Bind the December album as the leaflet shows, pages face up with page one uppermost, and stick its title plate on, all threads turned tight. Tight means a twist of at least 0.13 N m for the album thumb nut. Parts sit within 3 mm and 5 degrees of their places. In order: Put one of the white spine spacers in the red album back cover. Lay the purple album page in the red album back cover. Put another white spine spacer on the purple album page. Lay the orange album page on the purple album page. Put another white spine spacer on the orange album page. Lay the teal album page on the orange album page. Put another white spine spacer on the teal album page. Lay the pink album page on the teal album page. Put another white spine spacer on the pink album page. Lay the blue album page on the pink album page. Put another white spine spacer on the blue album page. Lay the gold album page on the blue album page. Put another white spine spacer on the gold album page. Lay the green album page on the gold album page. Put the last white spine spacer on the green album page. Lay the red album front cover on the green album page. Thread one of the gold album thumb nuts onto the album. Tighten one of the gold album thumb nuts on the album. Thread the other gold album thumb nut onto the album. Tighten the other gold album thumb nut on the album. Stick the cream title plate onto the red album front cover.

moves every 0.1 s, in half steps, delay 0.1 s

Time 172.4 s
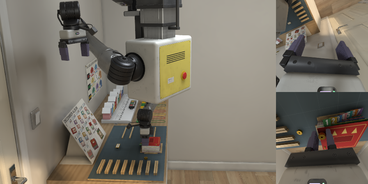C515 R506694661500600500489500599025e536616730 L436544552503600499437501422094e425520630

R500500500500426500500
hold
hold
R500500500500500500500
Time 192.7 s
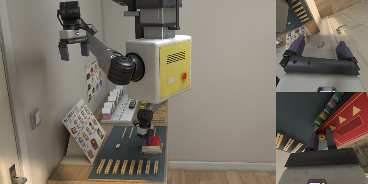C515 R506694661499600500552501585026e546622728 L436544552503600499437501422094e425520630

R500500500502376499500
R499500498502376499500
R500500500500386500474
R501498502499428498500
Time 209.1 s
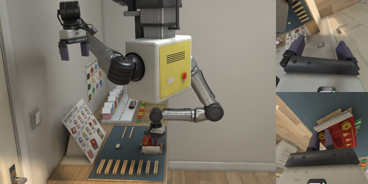C515 R522694659500600500410500543019e603642652 L436544552503600499437501422094e425520630

R500500500500500500507
hold
hold
hold
hold
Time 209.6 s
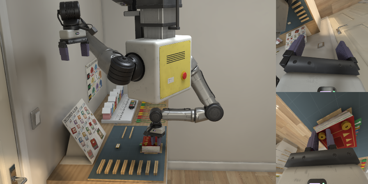C515 R522694659500600500410500543026e603642652 L436544552503600499437501422094e425520630

R500500500500472500500
R500500500500426500500
R499500503500392500500e495496616
R499500503500380500500
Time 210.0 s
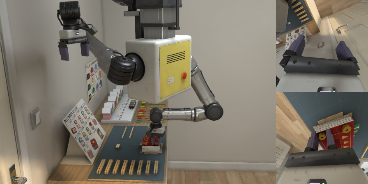C515 R522694659500600500401500511026e603641665 L436544551503600499437501422094e425520630

R500500500500378500500
R502500499499376498500
R500500500499378498500
R498500501497378499500e463484592
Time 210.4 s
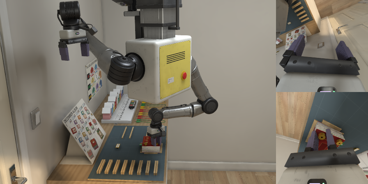C515 R522694659501600501428501431026e598639686 L436544552503600499437501422094e425520630

R500500500497378499500
R501500502500378500500
R500500500500378500500
R499500498500378500500
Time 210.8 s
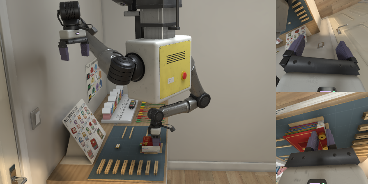C515 R522694659500600501506501400026e590636702 L436544552503600499437501422094e425520630

R498500501499378498500
R500500500499378498500
R500500500499378498500e450478553
R500498500498378501500
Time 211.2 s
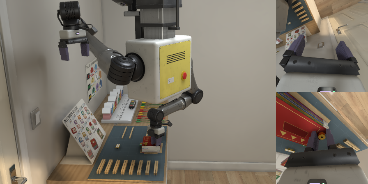C515 R522694659500600501581500441026e581632713 L436544552503600499437501422094e425520630

R498498501498378501500
R500500500499378498500
R499500498499378498500
R499500498500378500500
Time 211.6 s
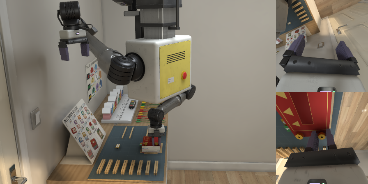C515 R522694659500600500597500524026e570627721 L436544552503600499437501422094e425520630

R500500500500378500500
R500500500500378500500
R498500501499378498500
R500500500499378498500e425470528
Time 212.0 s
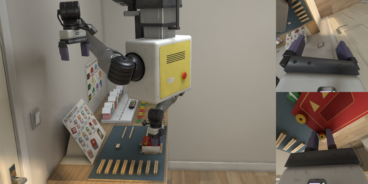C515 R522694659500600500544500590026e558623727 L436544552503600499437501422094e425520630

R500500500500378500500
R500500500500378500500
R500500500499404498474
R498498501499450498500
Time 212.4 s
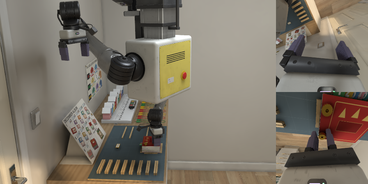C515 R522694659500600500460500592026e543616731 L436544552503600499437501422094e425520630

hold
R502500499
hold
hold
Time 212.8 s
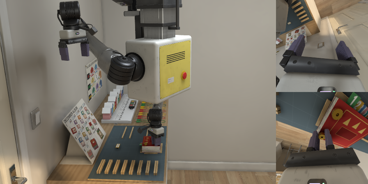C515 R522694659500600500449500586019e541616732 L436544552503600499437501422094e425520630

R500500500500526500500
R500500500500572500500
R500500500500608500500
R502500499500622500500
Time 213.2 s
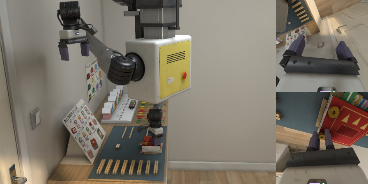C515 R522694659500600500479500598019e550619730 L436544552503600499437501422094e425520630

R502500499500624500500
R502500499500622500500
R500500500500622500500
R500500500500622500500
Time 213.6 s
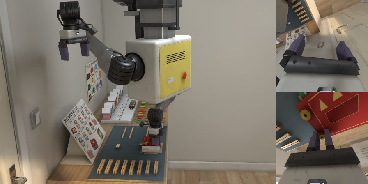C515 R522694659500600500562500578019e565625725 L436544552503600499437501422094e425520630

R500500500502622499500
R500500500502622499500
R500502500500622500500
R500502500500622500500
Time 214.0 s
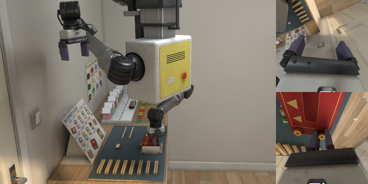C515 R522694659500600500600500503019e576629717 L436544551503600499437501422094e425520630

R500500500500624500500
R500502500502624499500
R500502500502622499500
R500502500500622500500e540518451
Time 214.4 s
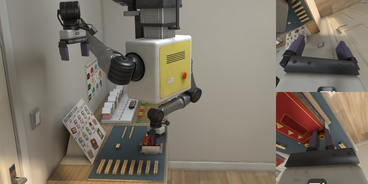C515 R522694659501600500566500425019e586634707 L436544552503600499437501422094e425520630

R500502500501622502500
R500502500501622502500
R500502500500622500500
R500502500500622500500
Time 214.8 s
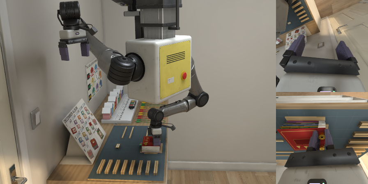C515 R522694659500600500485500401019e594637695 L436544551503600499437501422094e425520630

R500502500500622500500
R500502500500622500500e529516415
R500502500502622499500
R500502500502622499500
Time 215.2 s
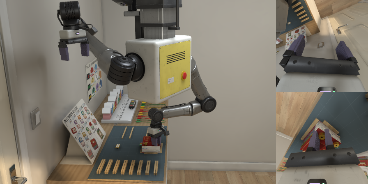C515 R522694659500600499414500448019e601641677 L436544551503600499437501422094e425520630

R500502500500622500500
R500502500500622500500e508506381
R500502500500596500500
R500502500502550499500
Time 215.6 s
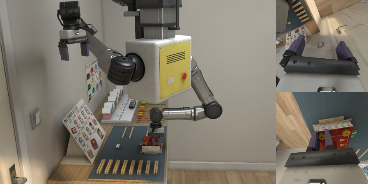C515 R522694659500600499405500531019e603642655 L436544551503600499437501422094e425520630

hold
hold
R500502500500498500510
R500502500500498500507
hold
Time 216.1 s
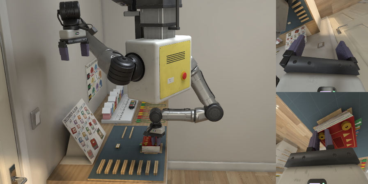C515 R522694659500600500410500544019e603642652 L436544551503600499437501422094e425520630

hold
hold
hold
R497498499500492500500
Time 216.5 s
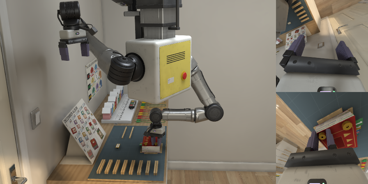C515 R522694659500600500410500543026e603642652 L436544552503600499437501422094e425520630

R497498499500452500500
R498498501500406500500e500496602
R499500503501380502500
R501500502500376500500
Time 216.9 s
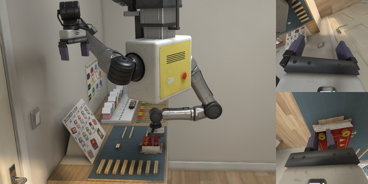C515 R522694659500600501400500490026e603641669 L436544552503600499437501422094e425520630

R501500497499376498500
R498500501498378501500e469484605
R498500501498378501500
R501500502500378500500
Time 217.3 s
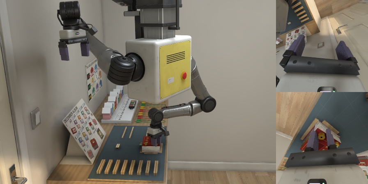C515 R522694659499600501444500417026e597638689 L436544552503600499437501422094e425520630

R499500498500378500500
R500500500500378500500
R500500500499378498500
R500500500499378498500
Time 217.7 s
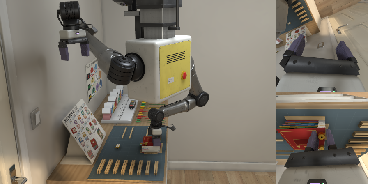C515 R522694659499600500528501404026e589635704 L436544552503600499437501422094e425520630

R500500500500378500500
R500498500500378500500e451478554
R500498500500378500500
R498500501500376500500
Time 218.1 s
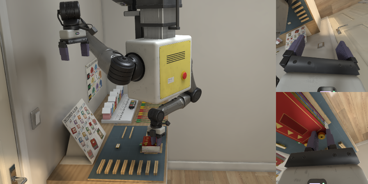C515 R522694659499600500591501460026e580631714 L436544552503600499437501422094e425520630

R500500500500378500500
R500500500500378500500
R500500500500378500500
R500500500500378500500
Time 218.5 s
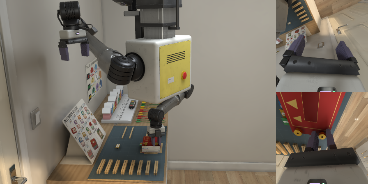C515 R522694659499600500590501544026e570626722 L436544552503600499437501422094e425520630

R500500500500378500500
R500500500500376500500
R500500500500378500500e425474528
R499500498500378500500
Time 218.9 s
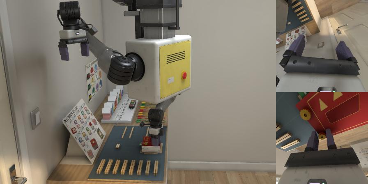C515 R522694659499600499523501597026e557621728 L436544552503600499437501422094e425520630

R498498501500378500500
R500498500502386499474
R500500500502426499500
hold
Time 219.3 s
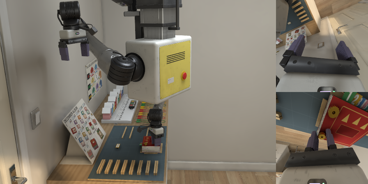C515 R522694659500600500451500587025e542616732 L436544552503600499437501422094e425520630

R502500499499496498500
hold
hold
R501500502500508500500
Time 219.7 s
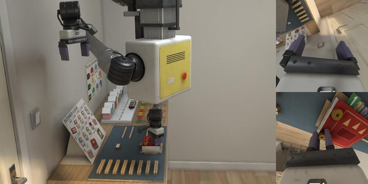C515 R522694659500600500449500586019e541616732 L436544552503600499437501422094e425520630

R500500500500548500500
R500500500500594500500
R502500499498618501500
R502500499498624501500
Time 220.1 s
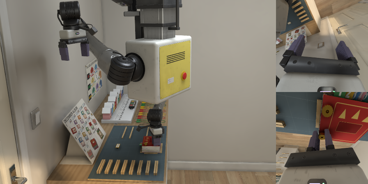C515 R522694659500600500501500600019e552620730 L436544552503600499437501422094e425520630

R502500499500624500500
R502500499500622500500
R500500500500622500500
R500500500498624501500
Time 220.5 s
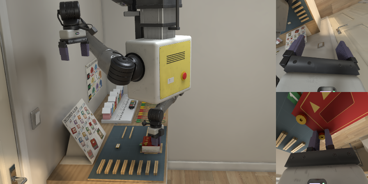C515 R522694659500600500577500564019e566626724 L436544552503600499437501422094e425520630

R500500500498624501500
R500500500500622500500
R499500498500622500500
R499500498500622500500
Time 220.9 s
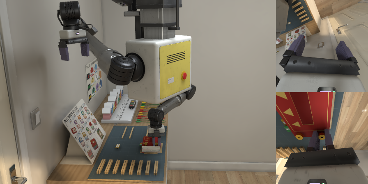C515 R522694659499600500598501481019e578630716 L436544552503600499437501422094e425520630

R499500498498624501500
R499500498498622501500
R499500498500622500500e540516451
R497500499500622500500
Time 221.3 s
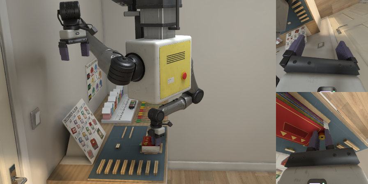C515 R522694659499600500548501412019e587634706 L436544552503600499437501422094e425520630

R498500501500622500500
R500502500500622500500
R498500501500624500500
R498500501500624500500e536518425
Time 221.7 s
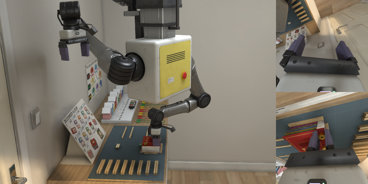C515 R522694659500600500464500407019e595637693 L436544551503600499437501422094e425520630

R498500501500622500500
R498500501500622500500
R498502501501622502500
R500502500501622502500e521510395
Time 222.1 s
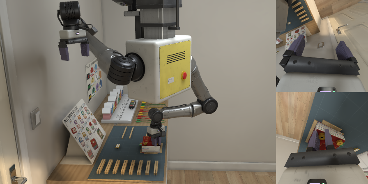C515 R522694659500600500405500468019e602641674 L436544551503600499437501422094e425520630

R500500500500622500500
R501502502500614500500
R501502502500574500500
hold
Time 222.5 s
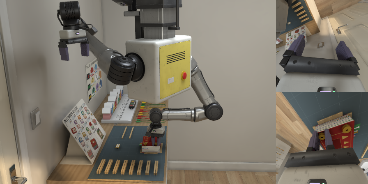C515 R522694659500600500409500542019e603642653 L436544551503600499437501422094e425520630

hold
hold
R503502501500498500510
R503502501500498500507
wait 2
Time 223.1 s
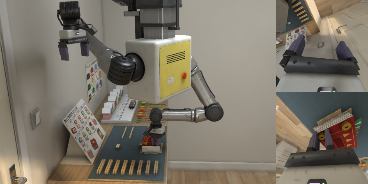C515 R522694659500600500410500544022e603642652 L436544551503600499437501422094e425520630

R500500500
hold
R497498499500474500500
R499500498500428500500e500498583
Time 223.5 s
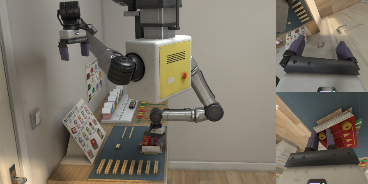C515 R522694659500600500407500537026e603642654 L436544551503600499437501422094e425520630

R499500503500392500500
R500500504500378500500
R500500500499376498500
R501500497499376498500
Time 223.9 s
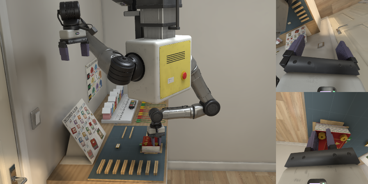C515 R522694659500600500409500458026e601640677 L436544552503600499437501422094e425520630

R500500500500378500500e467484601
R500500500498378501500
R501500502497378499500
R500498500499378498500
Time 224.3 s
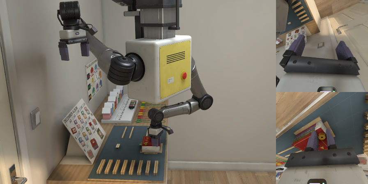C515 R522694659500600500474500403026e594637696 L436544552503600499437501422094e425520630

R500498500500378500500
R499500498500378500500
R500500500499378498500
R498500501499378498500
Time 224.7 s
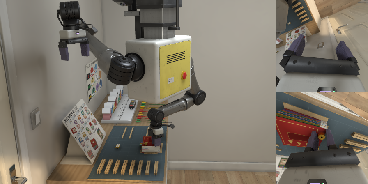C515 R522694659500600501557500418026e585634708 L436544552503600499437501422094e425520630

R498500501499378498500
R500500500500378500500
R500500500500378500500e449478546
R500500500499378498500
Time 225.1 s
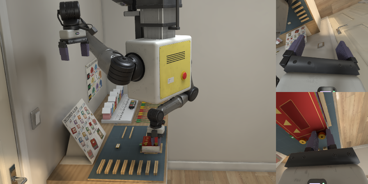C515 R522694659500600501600500491026e576630717 L436544551503600499437501422094e425520630

R498500501499378498500
R499500498497378499500
R500500500498378501500
R500498500500376500500
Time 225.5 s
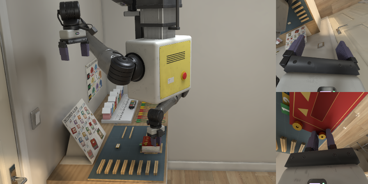C515 R522694659500600500571500571026e564625725 L436544552503600499437501422094e425520630

R500498500500376500500
R500500500499378498500
R500500500499378498500
R499500498500378500500
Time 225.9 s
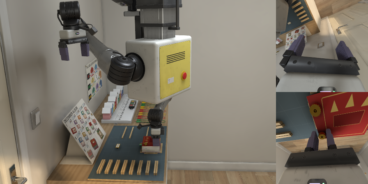C515 R522694659500600500490500600026e550619730 L436544552503600499437501422094e425520630

R500500500500404500474
R501500502500452500500
hold
R500500500499500498500
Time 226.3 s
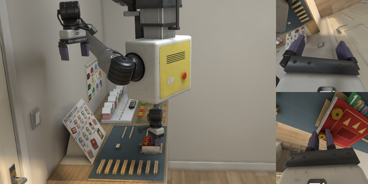C515 R522694659500600500449500586020e542616732 L436544552503600499437501422094e425520630

R499500498
R499500498500500500500
R499500498500526500500
R499500498500572500500
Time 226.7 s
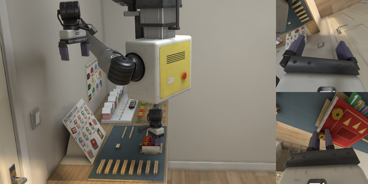C515 R522694659500600500454500589019e543617731 L436544552503600499437501422094e425520630

R500500500500608500500
R500500500501622502500
R500500500501622502500
R500500500500622500500
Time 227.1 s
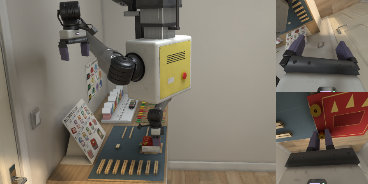C515 R522694659500600500534500594019e558623727 L436544551503600499437501422094e425520630

R500500500500622500500
R501500502500622500500
R501500502500622500500
R500500500500622500500
